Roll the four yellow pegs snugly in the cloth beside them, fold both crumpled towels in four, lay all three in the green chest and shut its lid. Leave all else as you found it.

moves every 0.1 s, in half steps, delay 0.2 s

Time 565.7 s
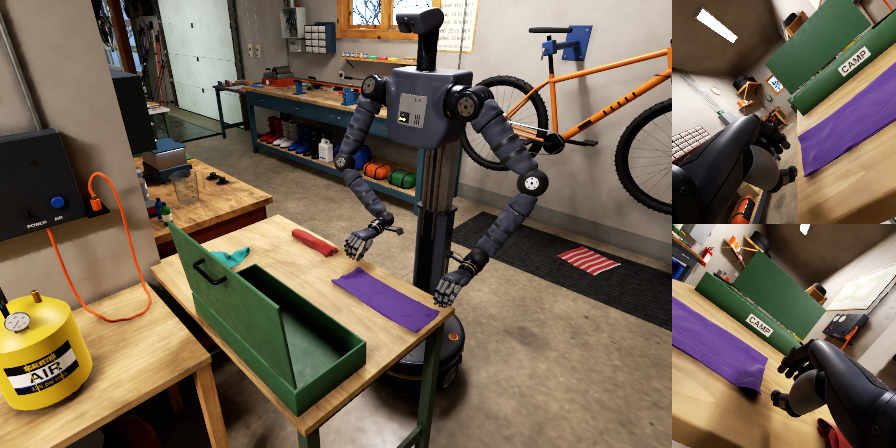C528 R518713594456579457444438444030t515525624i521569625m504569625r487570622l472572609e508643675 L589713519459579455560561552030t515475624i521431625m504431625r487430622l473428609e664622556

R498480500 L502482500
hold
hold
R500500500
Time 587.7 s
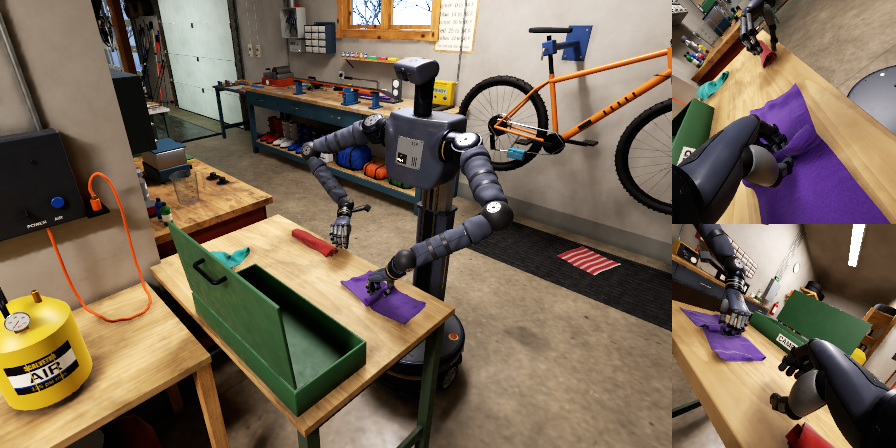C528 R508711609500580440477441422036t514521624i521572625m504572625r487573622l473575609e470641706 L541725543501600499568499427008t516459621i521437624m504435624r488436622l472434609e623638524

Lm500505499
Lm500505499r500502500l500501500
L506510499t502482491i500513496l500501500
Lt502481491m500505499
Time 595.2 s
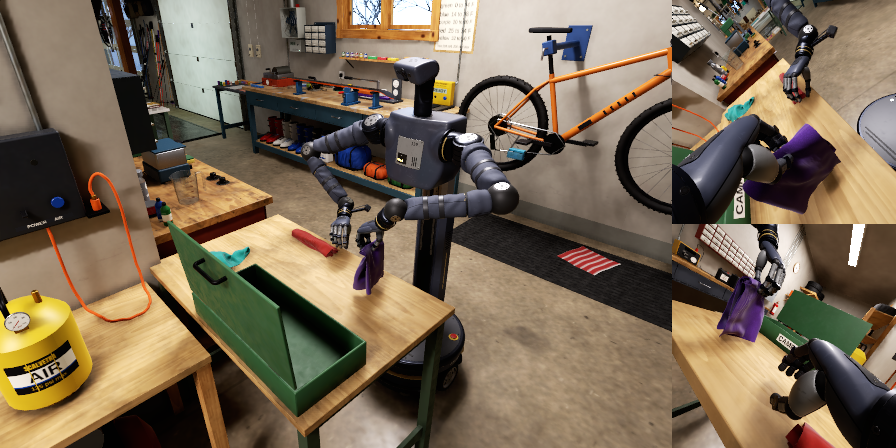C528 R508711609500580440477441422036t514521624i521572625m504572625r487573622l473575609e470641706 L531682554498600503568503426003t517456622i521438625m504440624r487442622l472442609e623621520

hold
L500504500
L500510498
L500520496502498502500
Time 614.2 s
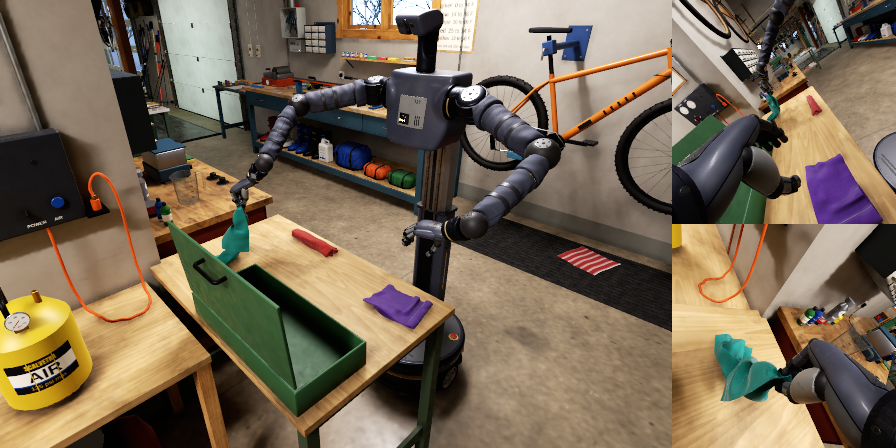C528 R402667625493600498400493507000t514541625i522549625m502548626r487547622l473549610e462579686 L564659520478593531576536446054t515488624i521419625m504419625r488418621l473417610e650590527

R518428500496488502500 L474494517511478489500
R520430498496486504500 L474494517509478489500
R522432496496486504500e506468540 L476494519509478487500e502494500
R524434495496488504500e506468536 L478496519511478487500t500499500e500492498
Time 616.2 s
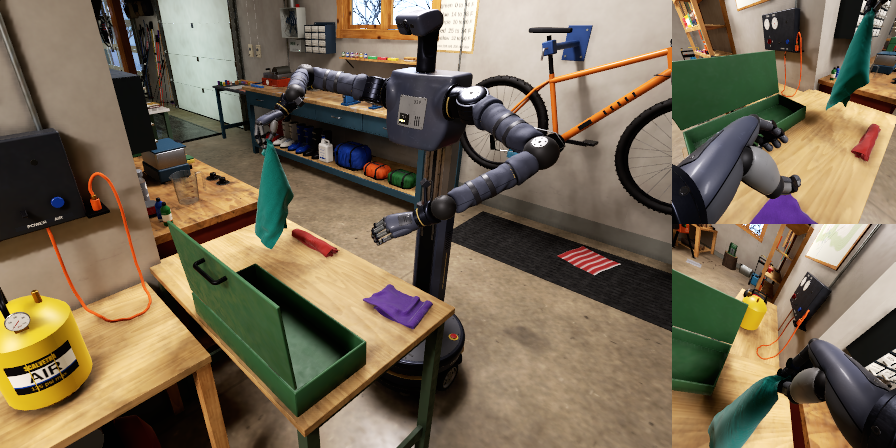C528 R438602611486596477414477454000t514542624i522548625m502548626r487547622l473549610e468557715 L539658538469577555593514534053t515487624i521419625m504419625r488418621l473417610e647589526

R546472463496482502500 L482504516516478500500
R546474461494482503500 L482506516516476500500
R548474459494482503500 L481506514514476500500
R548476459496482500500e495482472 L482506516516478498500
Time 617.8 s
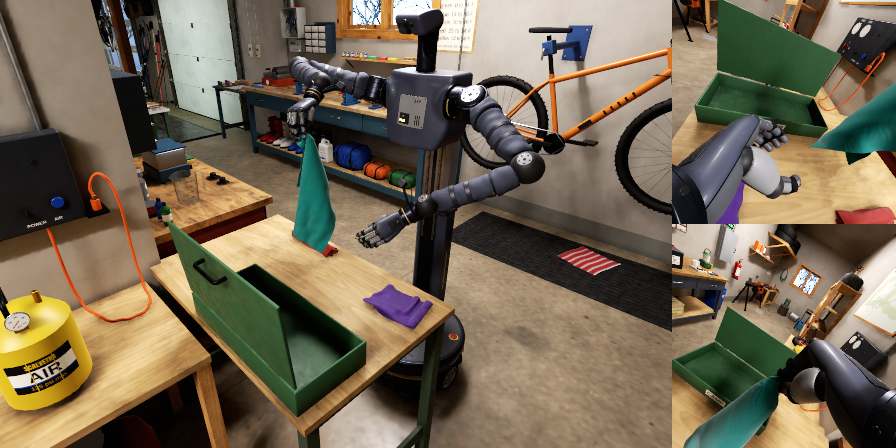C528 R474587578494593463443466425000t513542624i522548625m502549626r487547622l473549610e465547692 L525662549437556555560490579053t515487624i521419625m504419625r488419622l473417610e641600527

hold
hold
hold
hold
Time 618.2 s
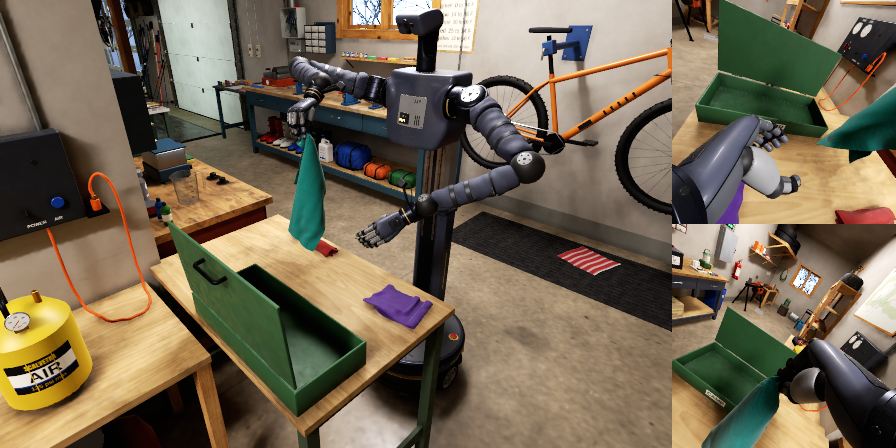C528 R474587578494593462443466425000t513542624i522548625m502549626r487547622l473549610e465547692 L525662549437556555560490579053t515487624i521419625m504419625r488419622l473417610e641600527

hold
hold
hold
hold
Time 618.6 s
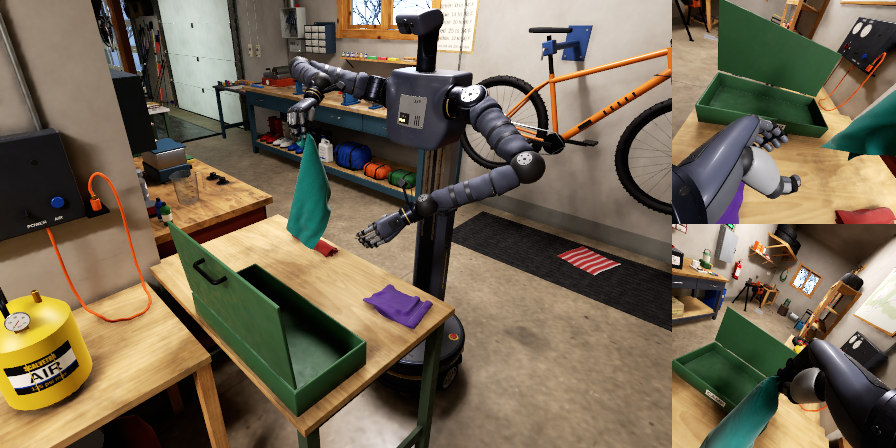C528 R474587578494593462443466425000t513542624i522548625m502549626r487547622l473549610e465547692 L525662549437556555560490579053t515487624i521419625m504419625r488419622l473417610e641600527

hold
hold
hold
hold
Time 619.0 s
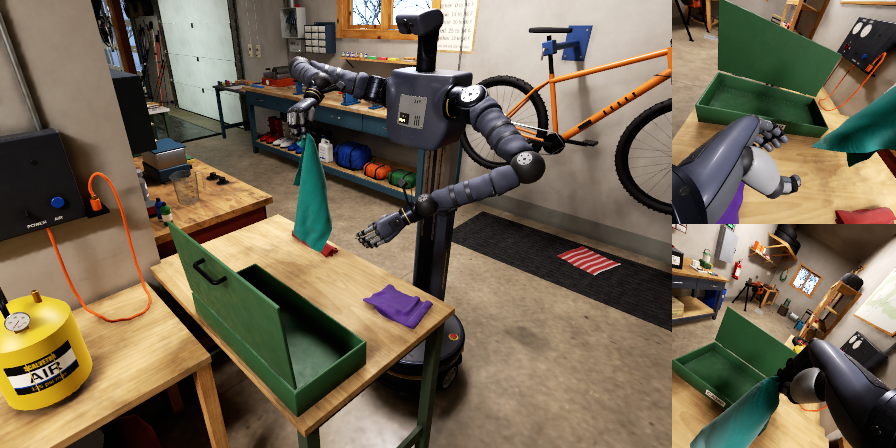C528 R474587578494593463443466425000t513542624i522548625m502549626r487547622l473549610e465547692 L525662549437556555560490579053t515487624i521419625m504419625r488419622l473417610e641600527

hold
hold
hold
hold
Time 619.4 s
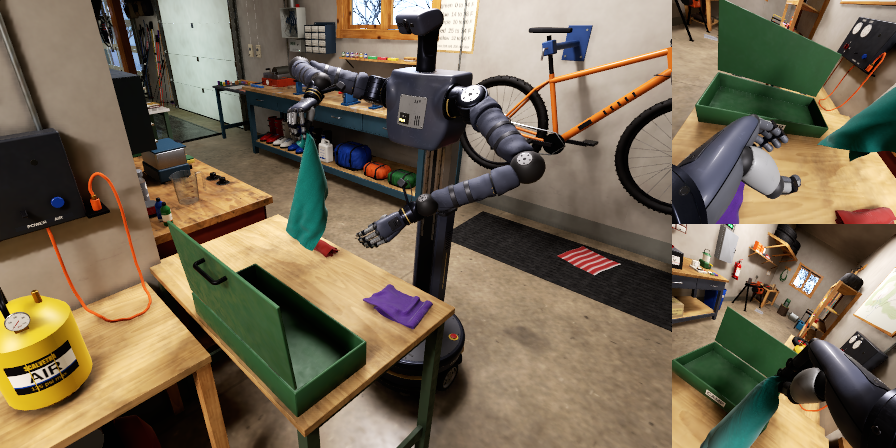C528 R474587578494593462443466425000t513542624i522548625m502549626r487547622l473549610e465547692 L525662549437556555560490579053t515487624i521419625m504419625r488419622l473417610e641600527

hold
hold
hold
hold
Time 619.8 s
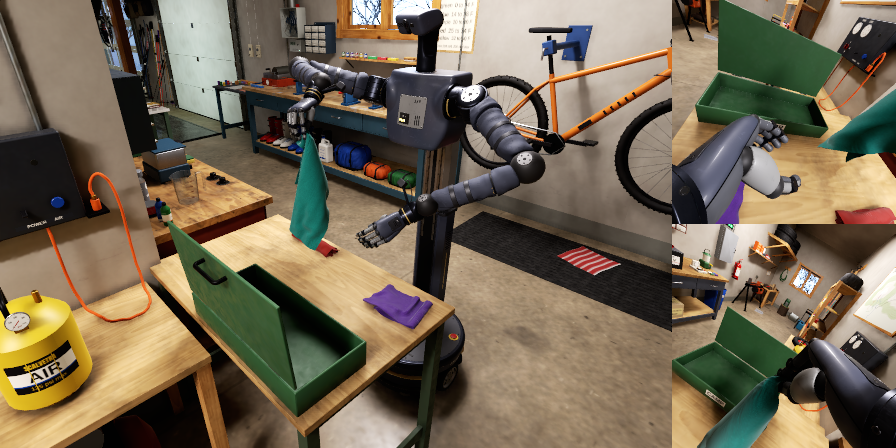C528 R474587578494593462443466425000t513542624i522548625m502549626r487547622l473549610e465547692 L525662549437556555560490579053t515487624i521419625m504419625r488419622l473417610e641600527

hold
hold
hold
hold
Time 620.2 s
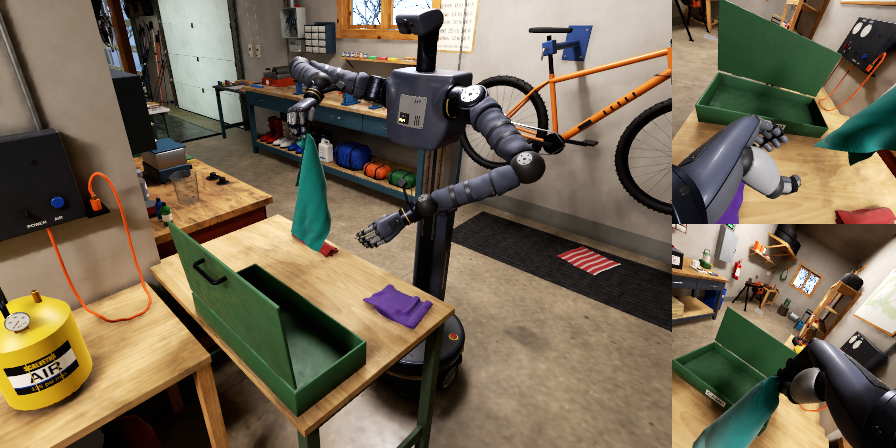C528 R474587578494593462443466425000t513542624i522548625m502549626r487547622l473549610e465547692 L525662549437556555560490579053t515487624i521419625m504419625r488419622l473417610e641600527

hold
hold
hold
hold
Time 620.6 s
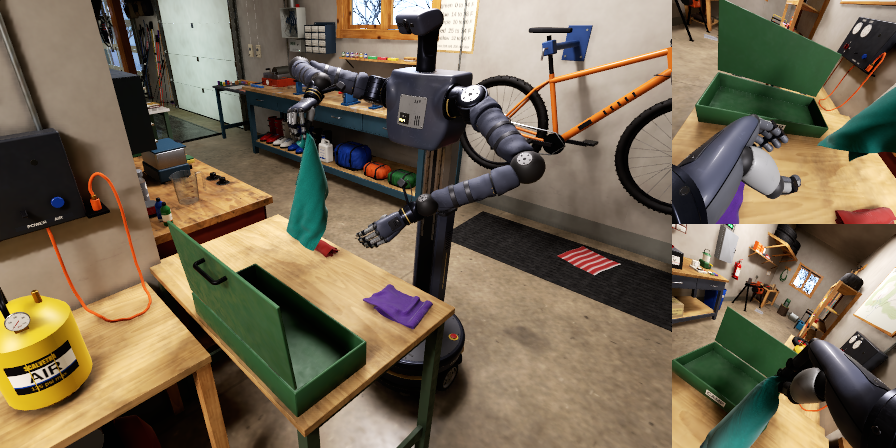C528 R474587578494593462443466425000t513542624i522548625m502549626r487547622l473549610e465547692 L525662549437556555560490579053t515487624i521419625m504419625r488419622l473417610e641600527

hold
hold
hold
hold
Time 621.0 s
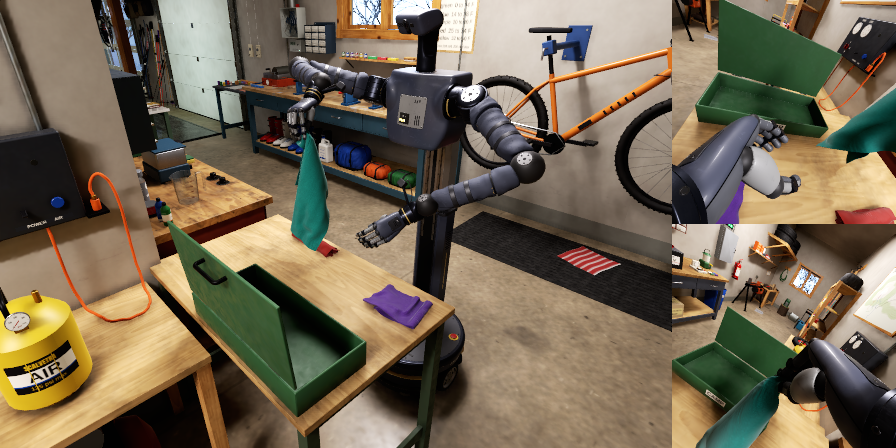C528 R474587578494593462443466425000t513542624i522548625m502549626r487547622l473549610e465547692 L525662549437556555560490579053t515487624i521419625m504419625r488419622l473417610e641600527

hold
hold
hold
hold
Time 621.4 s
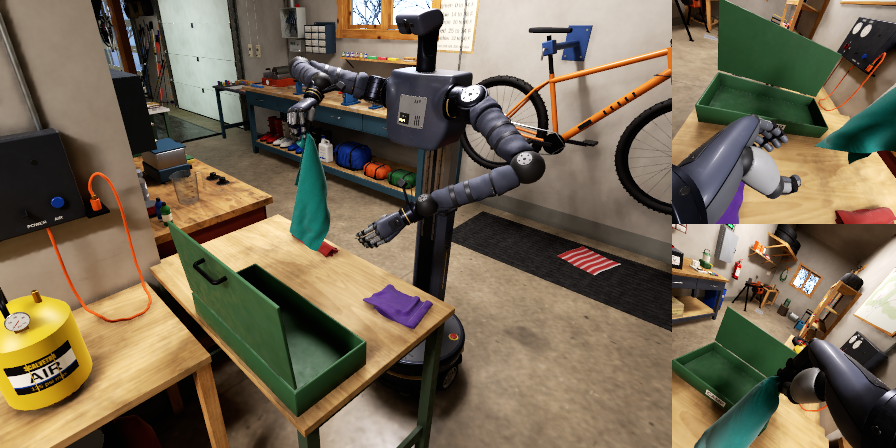C528 R474587578494593462443466425000t513542624i522548625m502549626r487547622l473549610e465547692 L525662549437556555560490579053t515487624i521419625m504419625r488419622l473417610e641600527

hold
hold
hold
hold
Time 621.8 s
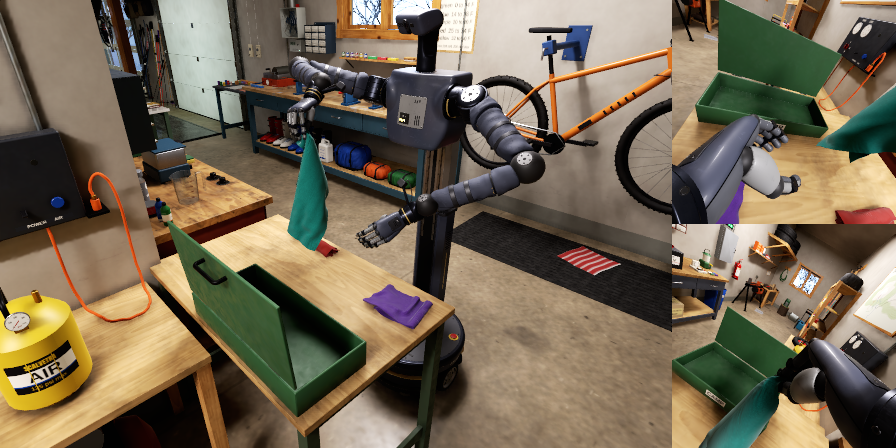C528 R474587578494593462443466425000t513542624i522548625m502549626r487547622l473549610e465547692 L525662549437556555560490579053t515487624i521419625m504419625r488419622l473417610e641600527

hold
hold
hold
hold
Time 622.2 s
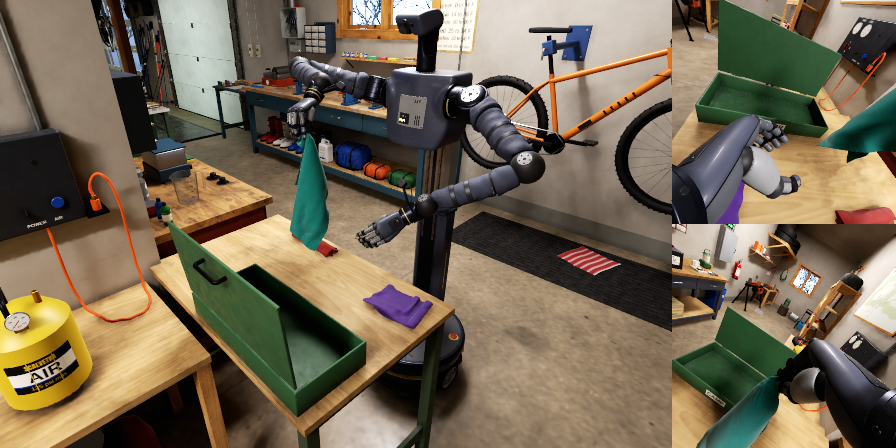C528 R474587578494593462443466425000t513542624i522548625m502549626r487547622l473549610e465547692 L525662549437556555560490579053t515487624i521419625m504419625r488419622l473417610e641600527

hold
hold
hold
hold
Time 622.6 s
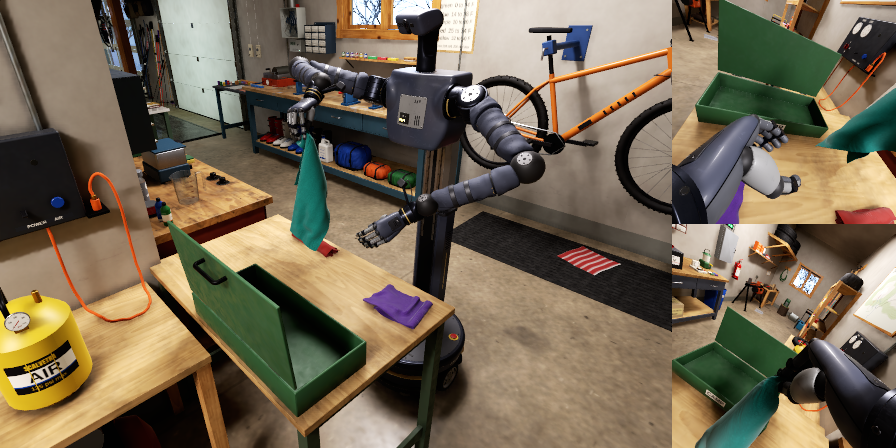C528 R474587578494593462443466425000t513542624i522548625m502549626r487547622l473549610e465547692 L525662549437556555560490579053t515487624i521419625m504419625r488419622l473417610e641600527

hold
hold
hold
hold
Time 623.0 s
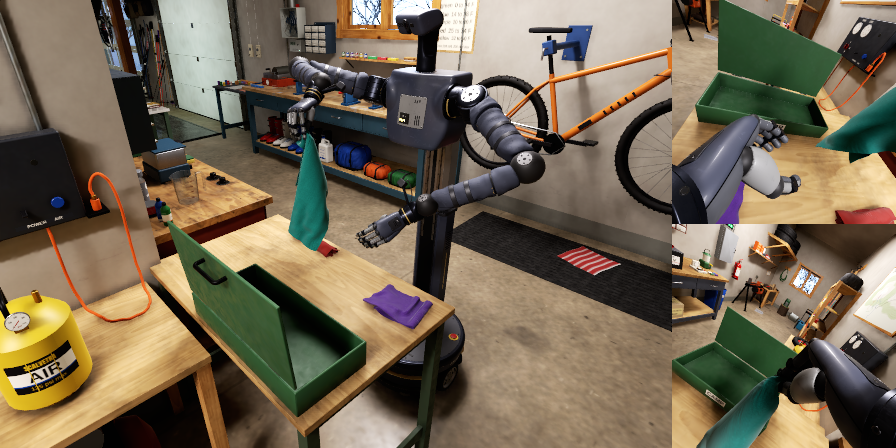C528 R474587578494593462443466425000t513542624i522548625m502549626r487547622l473549610e465547692 L525662549437556555560490579053t515487624i521419625m504419625r488419622l473417610e641600527

R502494500 L496498500502500502500
R502488500500502500500 L494498501503500506500e507522511
R504480500500506500500 L488496503505498511500e515542523
R508472499500510500500 L484494504510498517500e518554532
R512466499500510502500 L482490502510498521500e517562540
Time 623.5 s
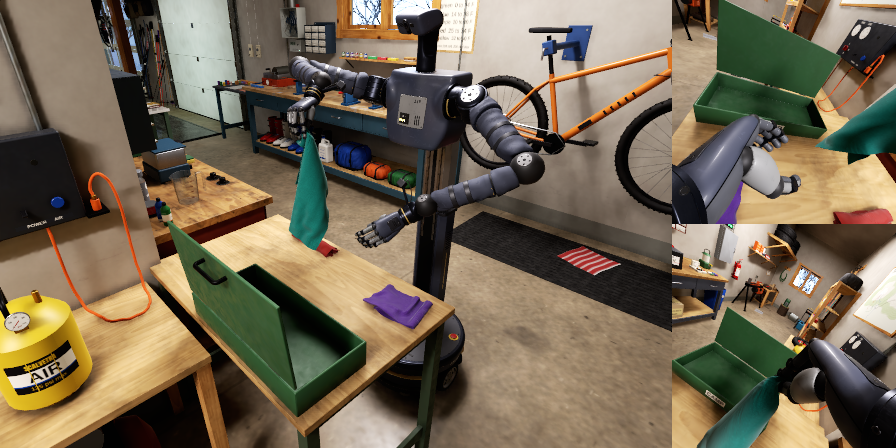C528 R474586578494593463442466426000t513542624i522548625m502549626r487547622l473549610e465546691 L524662549436553555560490579053t515487624i521419625m504419625r488419622l473417610e642605530

R512462499500512502500 L480490502511498523500e515568549
R510462499500512500500 L480490502511496523500
R510462497500512500500 L478492502513496523500
R508462499500512500500 L478492502513496523500
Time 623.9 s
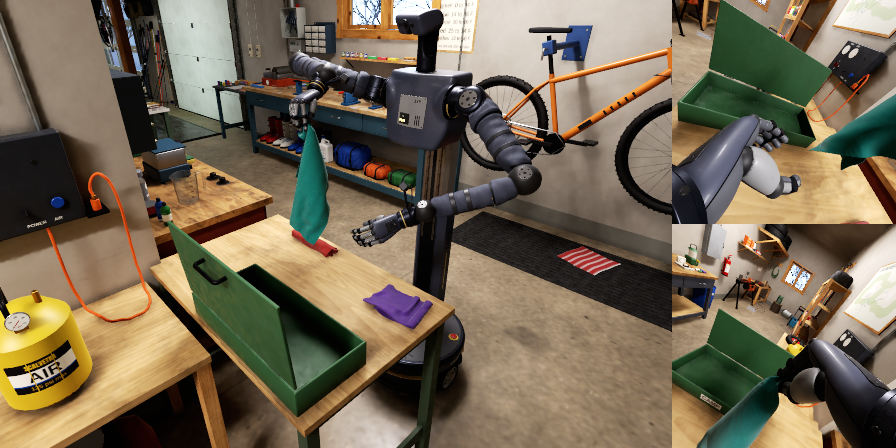C528 R477578578490592463436466431000t513542624i522548625m502549626r487547622l473549610e466541688 L519659550428538558560493579053t515487624i521419625m504419625r488419622l473417610e645618539

R508462499500512500500 L478490502513498523500t500499500i500501500m500501500l500501500
R510462499500512500500e514468484 L478490502513498523500
R510460497500512500500e516466482 L476492503513496523500
R510462499500512500500e516470482 L478492504511496523500
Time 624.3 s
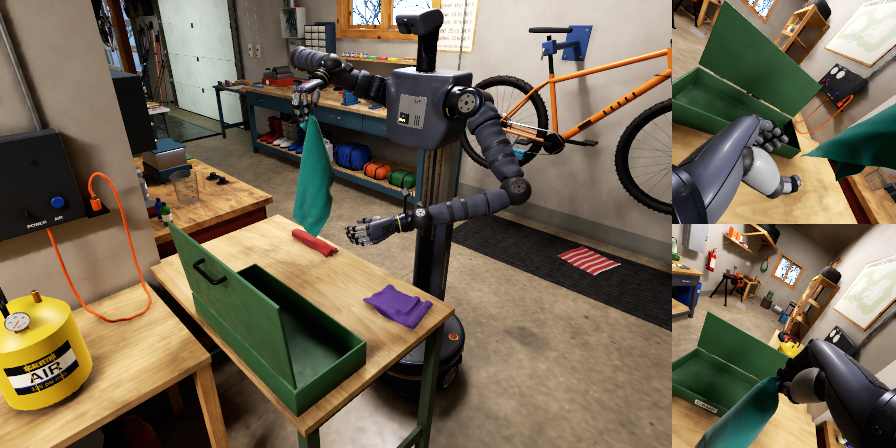C528 R479569578486592464430466438000t513542624i522548625m502548626r487547622l473549610e469535685 L514656550421517559560496580051t515486624i521420625m504420625r488419622l473418610e643631551

R510462499500512500500 L478490504511496523500
R508462499500514500500 L476490505513496523500
R510462497500514500500 L476492505513498523500
R510462497500512500500 L476492505513498523500
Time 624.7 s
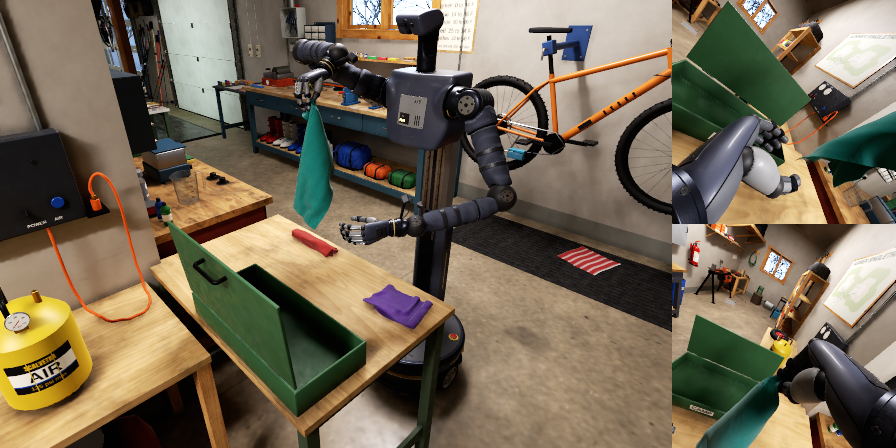C528 R480562577484592466425466444000t513542624i522548625m502548626r487547622l473549610e472529681 L510654551419501558558500581051t515486624i521420625m504420625r488419622l473418610e637642564

R510462497500512500500 L476490503513496523500
R510462499500512500500 L476490503513496523500
R510462499500512500500 L476492505511498523500
R510462499500512500500e523470485 L476490505511498523500
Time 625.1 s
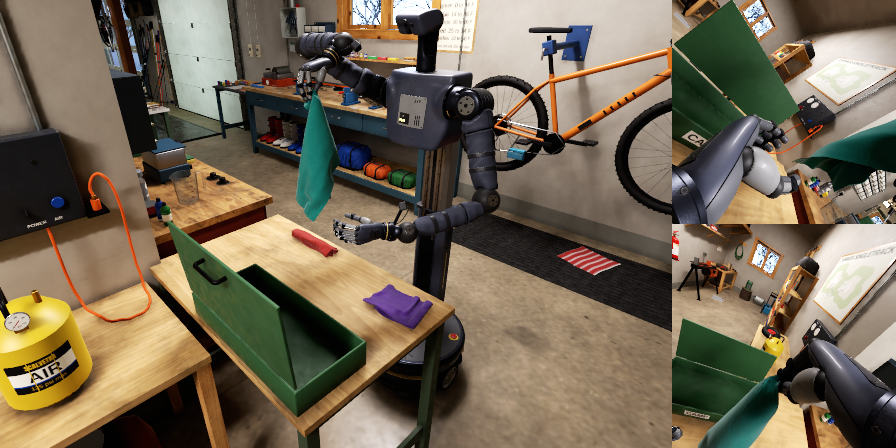C528 R482553577480592467420466451000t514542624i522548625m502548626r487547622l473549610e476524677 L504651552419481556556502583051t515486624i521420625m504420625r488419622l473418610e628648574

R510460497500512500500 L476490505512498521500
R510462497500512500500 L476492505512498521500
R510462497500512500500 L476492505513496523500
R510462499500512500500 L474490505513496523500
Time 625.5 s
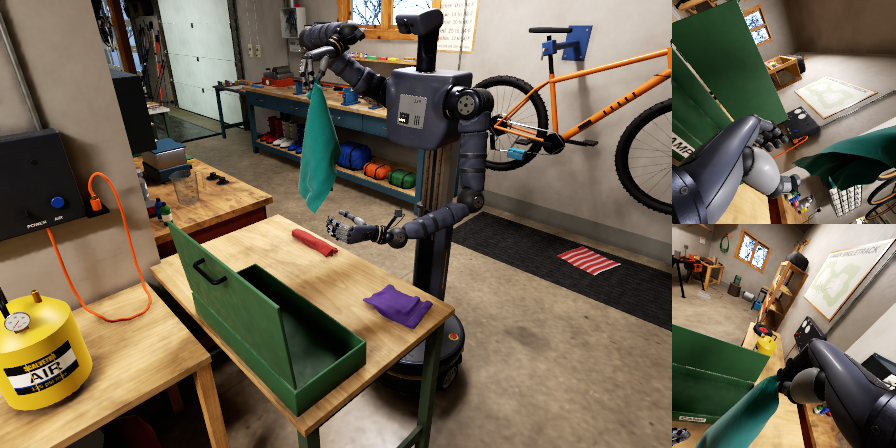C528 R484544576477592469415466460000t514542624i522548625m502548626r487547622l473549610e480518674 L499649552424461552555504584051t515486624i521420625m504420625r488419622l473418610e617650581

R508462499500512500500 L474490505510498521500r500501500
R508464497500512500500 L476490505510498521500
R508468497500510500500 L480492502510498519500
R508478497500508502500 L486494502507498513500
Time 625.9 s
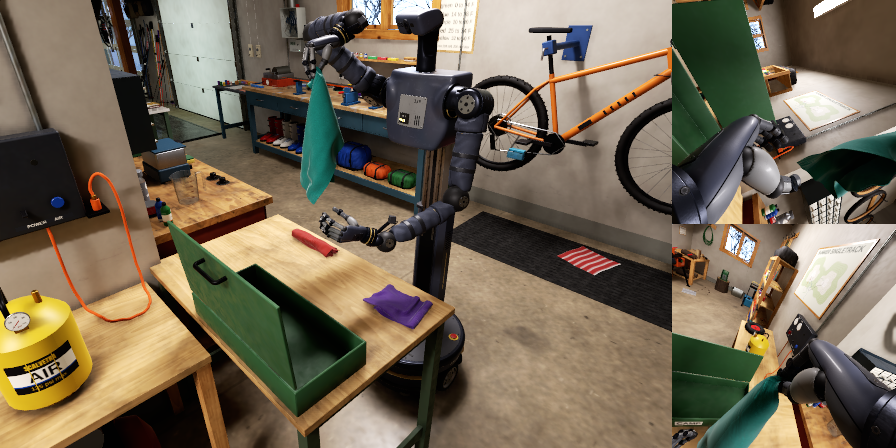C528 R486536576475593472412466468000t514542624i522548625m502548626r487547622l473549610e485514670 L494646553430445546552506585051t515486624i521420625m504420625r488420622l473418610e605649585

R504486500 L490496501505498508500
R502492500500502500500
hold
hold
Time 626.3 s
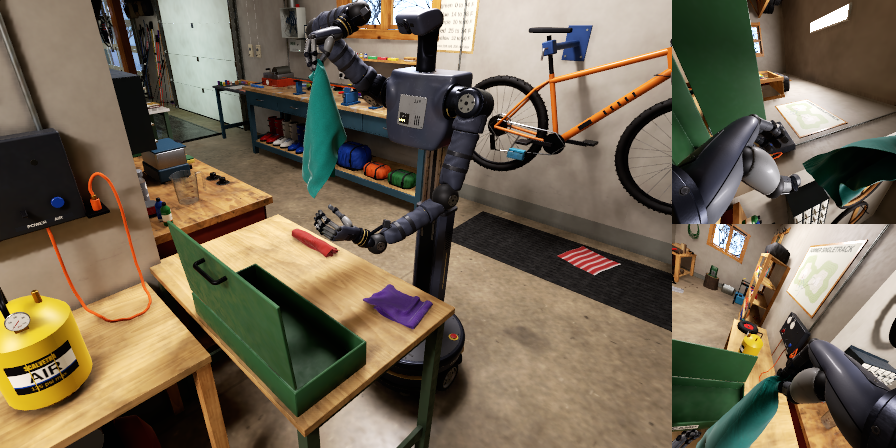C528 R487532576473592473411466471000t514542624i522549625m502548626r487547622l473549610e487512668 L492645553434438543550506586051t515486624i521420625m504420625r488420622l473418610e599648587

hold
hold
hold
hold
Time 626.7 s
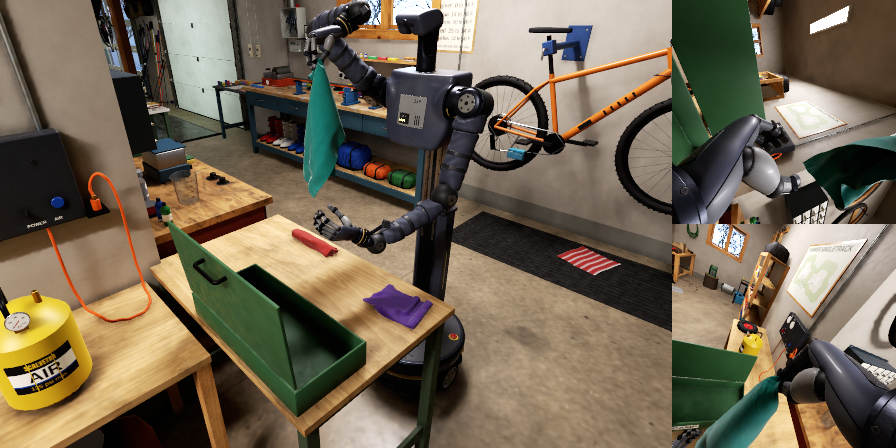C528 R487532576473592473411466471000t514542624i522549625m502548626r487547622l473549610e487512668 L492645553434438543550506586051t515486624i521420625m504420625r488420622l473418610e599648587

hold
hold
hold
hold
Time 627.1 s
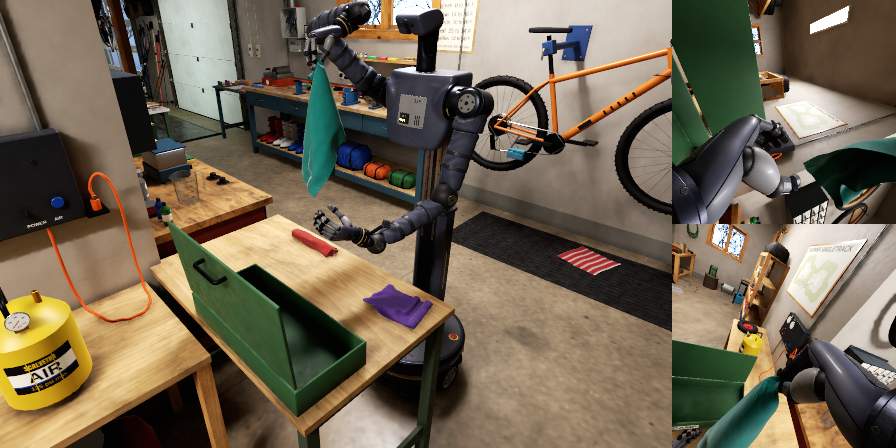C528 R487533576473592473411466471000t514542624i522549625m502548626r487547622l473549610e487512668 L492645553434438543550506586051t515486624i521420625m504420625r488420622l473418610e599649587

hold
hold
hold
hold
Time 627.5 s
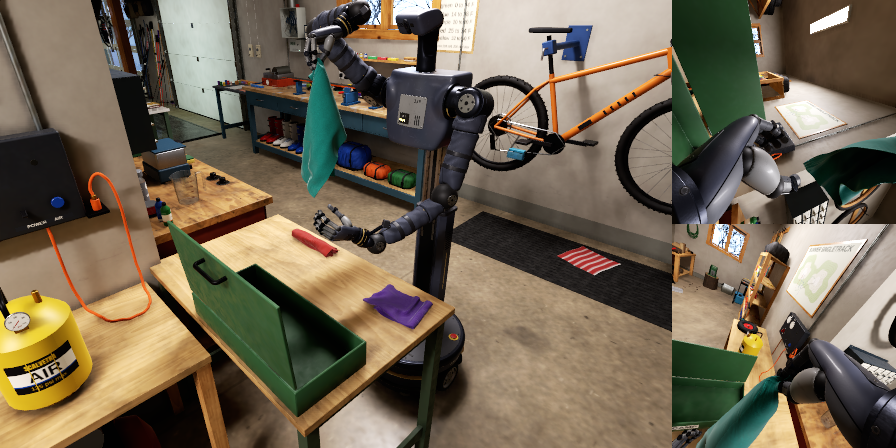C528 R487533576473592473411466471000t514542624i522549625m502548626r487547622l473549610e487512668 L492645553434438543550506586051t515486624i521420625m504420625r488420622l473418610e599649587

hold
hold
hold
hold
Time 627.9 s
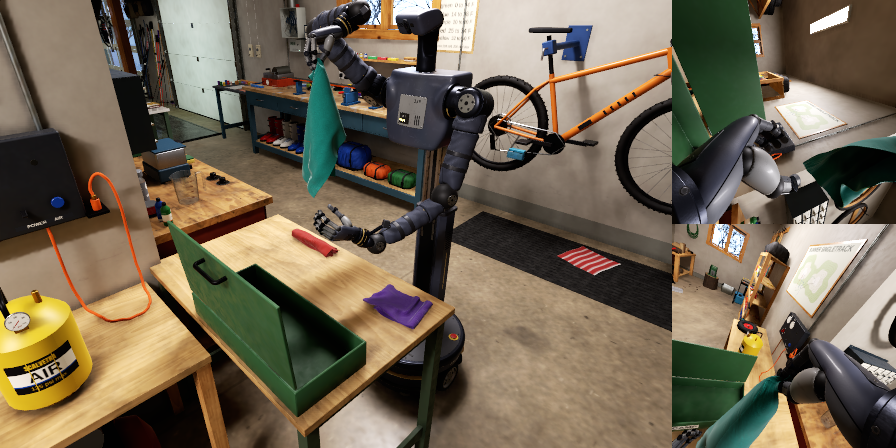C528 R487533576473592473411466471000t514542624i522549625m502548626r487547622l473549610e487512668 L492645553434438543550506586051t515486624i521420625m504420625r488420622l473418610e599649587

hold
hold
hold
hold
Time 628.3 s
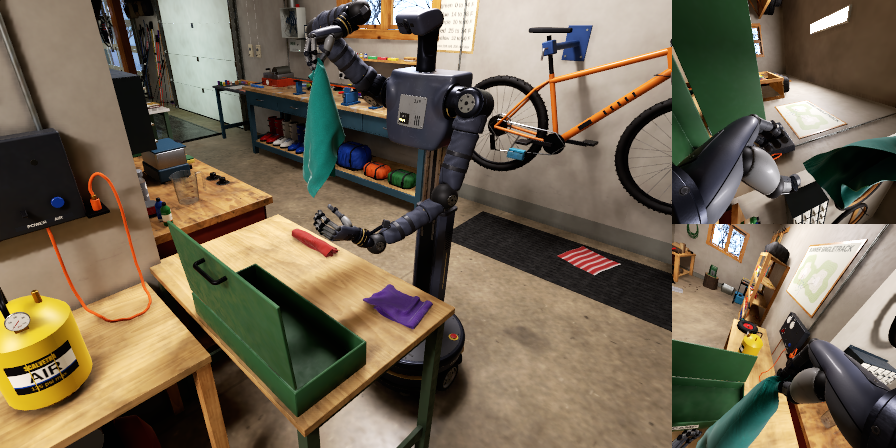C528 R487533576473592473411466471000t514542624i522549625m502548626r487547622l473549610e487512668 L492645553434438543550506586051t515486624i521420625m504420625r488420622l473418610e599649587

hold
hold
hold
hold
hold
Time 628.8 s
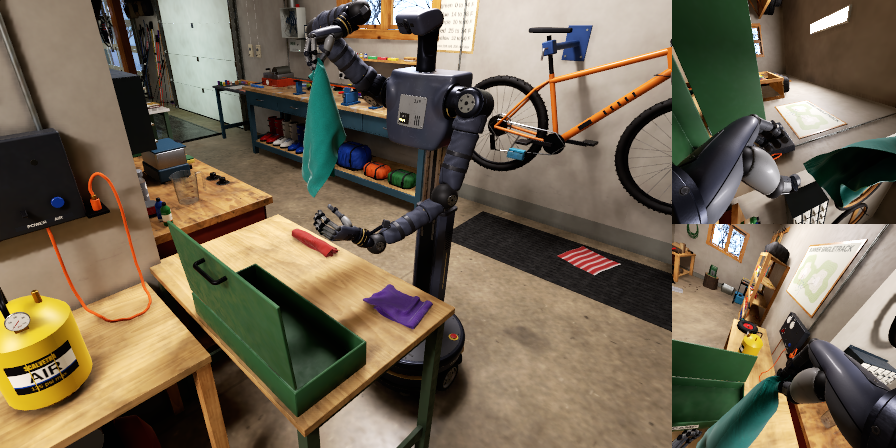C528 R487533576473592473411466471000t514542624i522549625m502548626r487547622l473549610e487512668 L492645553434438543550506586051t515486624i521420625m504420625r488420622l473418610e599649587

hold
hold
L500496502
L499490506
L495480511
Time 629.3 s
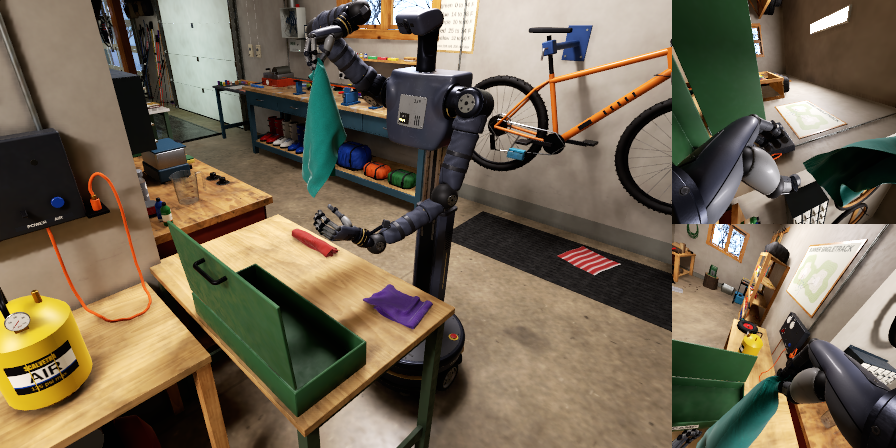C528 R487533576473592473411466471000t514542624i522549625m502548626r487547622l473549610e487512668 L492644553434438543550506586051t515486624i521420625m504420625r488420622l473418610e600649587

L490472515e506504501
Re504496504 L486468520
L484468520t500499500r500501500l500501500
L482470520t500495500i500503500m500502500
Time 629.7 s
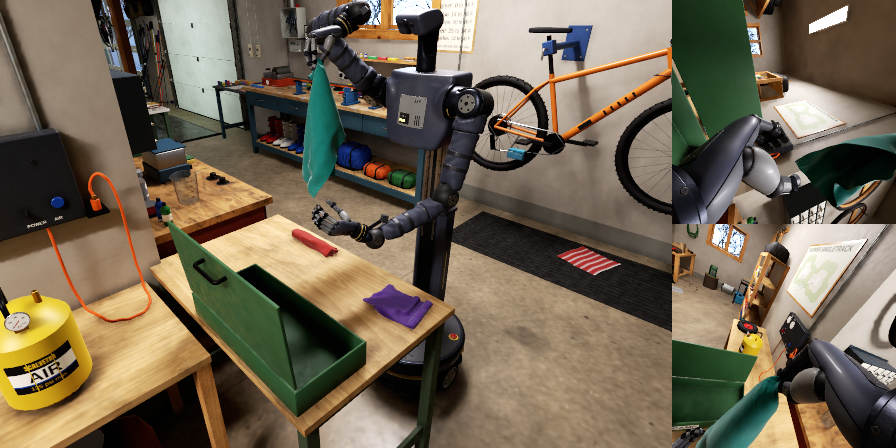C528 R487533576473592473411466471000t514542624i522549625m502548626r487547622l473549610e487512668 L489638557434438543550506586051t515486624i521420625m504420625r488420622l473418610e601649588

L480472520t500498500i500502500r500502500e495498494
L478474519t500495500i500503500l500501500
L477478515t500501500i500501500m500501500l500502500
L483484510t500501500e489496493
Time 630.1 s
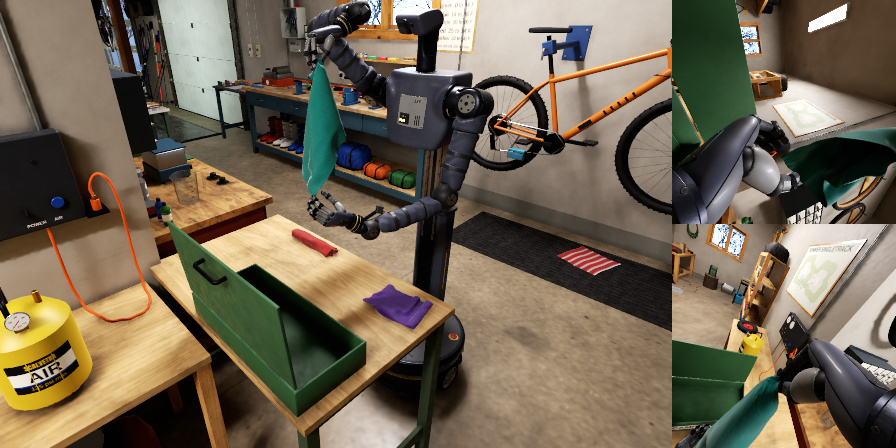C528 R487532576473592473411466471000t514542624i522549625m502548626r487547622l473549610e488511668 L485633560434438543550506586046t515483624i521423625m504422625r488422622l473419610e600649588

L489490507498502500500e494498487
L496496502e499500492
L500498500500500500500e500500498
hold
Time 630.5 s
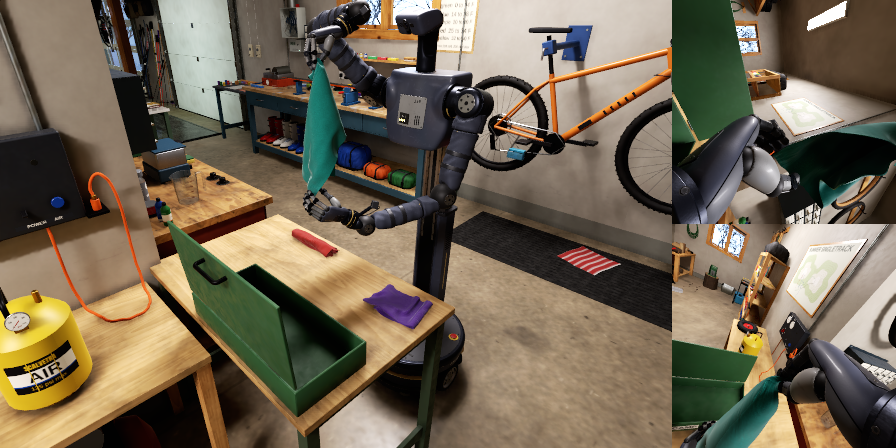C528 R487533576474592473411466471000t514542624i522549625m502548626r487547622l473549610e488512668 L483630562434439544551506586046t515484624i521423625m504423625r488422622l473421610e598649587

hold
hold
Lt500496500i500504500m500504500r500504500l500502500
L500502500t500495500i500505500m500505500r500505500l500503500
Li500505500m500505500r500505500
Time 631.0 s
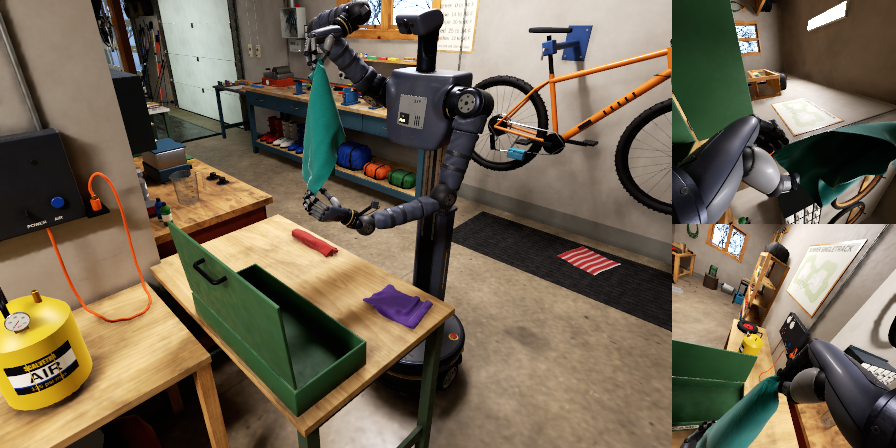C528 R487533576473592473411466471000t514542624i522549625m502548626r487547622l473549610e488511668 L483630562434439543551506586044t515483624i521424625m504423625r488423622l473421610e598648587

Lt500496500i500505500m500505500r500505500l500503500
Lt500496500i500505500m500505500r500505500
Lt500496500i500505500m500505500r500505500l500503500
Lt500495500i500505500m500505500r500505500l500503500
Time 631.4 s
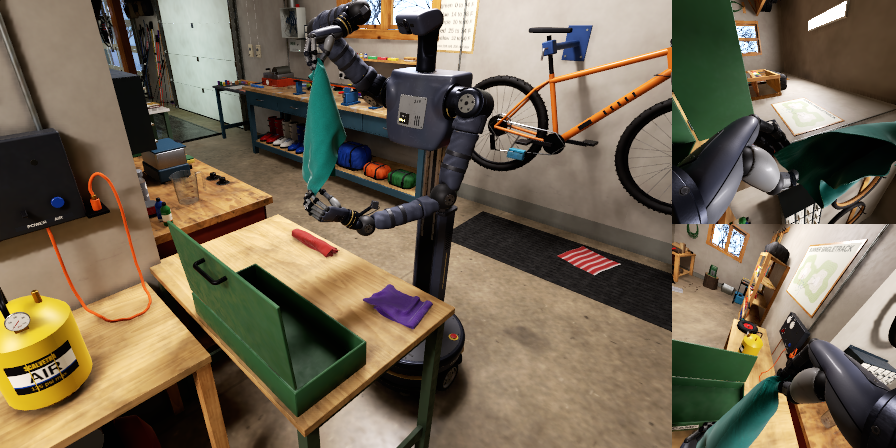C528 R487533576473592473411466471000t514542624i522549625m502548626r487547622l473549610e488511668 L483631562434439543551506586034t515478625i521430625m504429625r488429622l473424610e598648587

Lt500495500i500505500m500505500r500505500l500503500
Lt500495500i500506500m500505500r500505500l500503500
Lt500495500i500506500m500505500r500505500l500504500
Lt500495500i500506500m500505500r500505500l500505500
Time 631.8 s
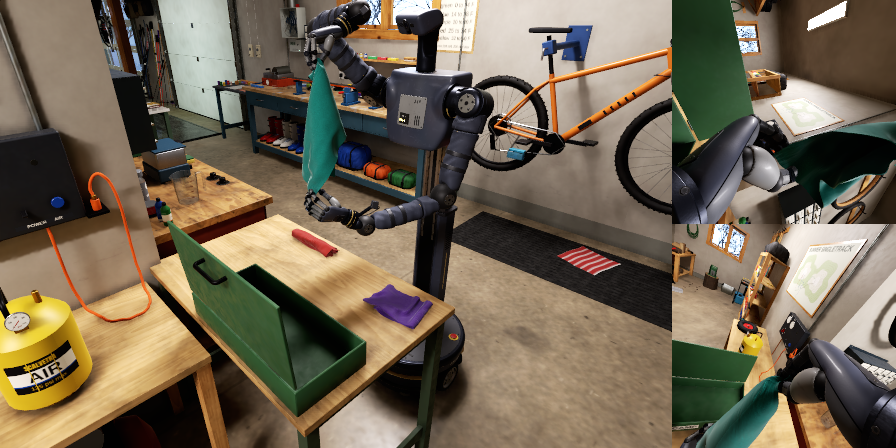C528 R487533576473592473411466471000t514542624i522549625m502548626r487547622l473549610e488511668 L483631562434439543551506586020t515472625i521437626m504437626r488436622l473428610e598648587

Lt500495500i500506500m500506500r500505500l500505500
Lt500495500i500506500m500506500r500505500l500506500
Lt500495500i500506500m500506500r500505500l500506500
Lt500495500i500505500m500506500r500505500l500506500
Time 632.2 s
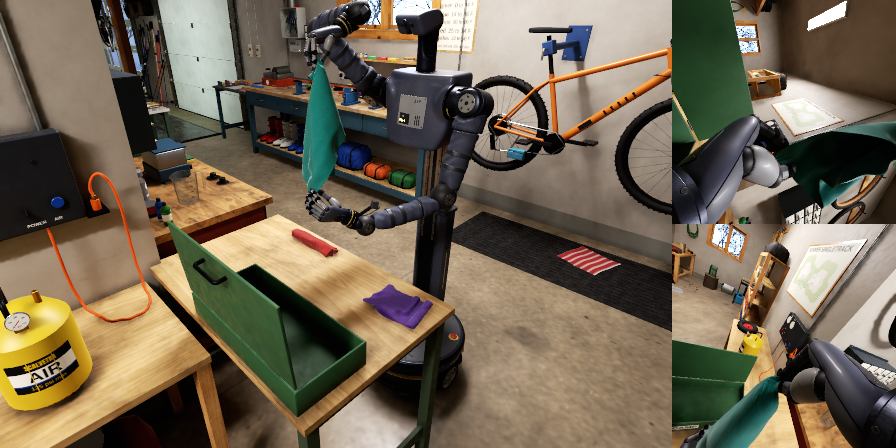C528 R487533576473592473411466471000t514542624i522549625m502548626r487547622l473549610e488511668 L483631562434439543551506586009t515467625i521444626m504442626r488441622l473434610e598648587

Lt500495500r500505500l500506499
Lt500495500i500506499m500506500r500505500l500506499
Lt500493499r500505500l500506500
Lt500492499m500504499r500505500
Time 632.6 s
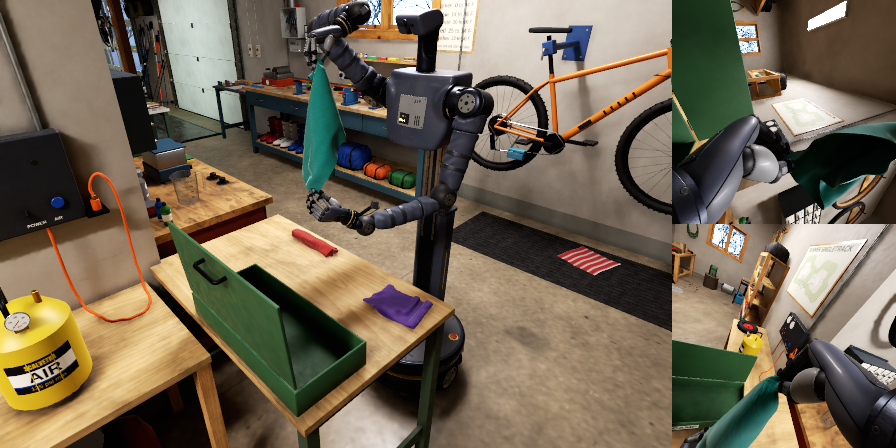C528 R487533576473592473411466471000t514542624i522549625m502548626r487547622l473549610e488511668 L483631562434439543551506586000t515462625i521448626m504450626r488448622l473442609e598648587

Lt500490497i499506498l500507500
Lt502478491i498512495m501506496
Lt503468485i497519492m501509495
Lt504466483i497520491m501510495
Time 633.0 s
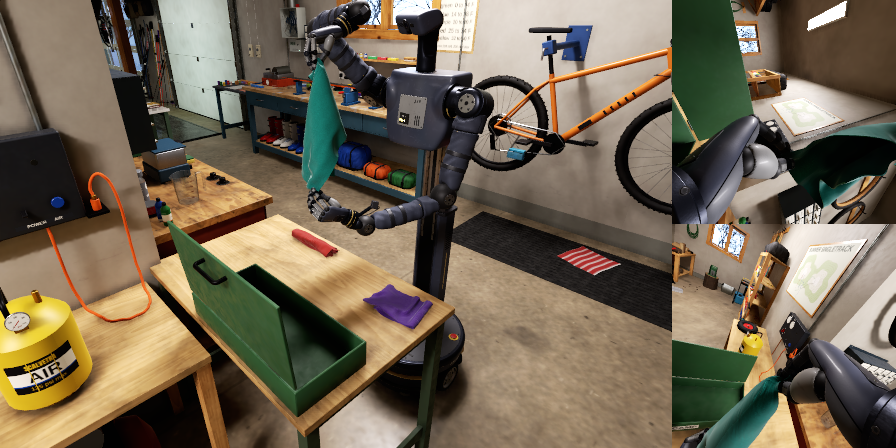C528 R487533576473592473411466471000t514542624i522549625m502548626r487547622l473549610e488511668 L483631562434439543551506586000t515461625i521448626m504452626r488453622l472450609e598648587

Li497520491m501509495
Lt504468484
hold
hold
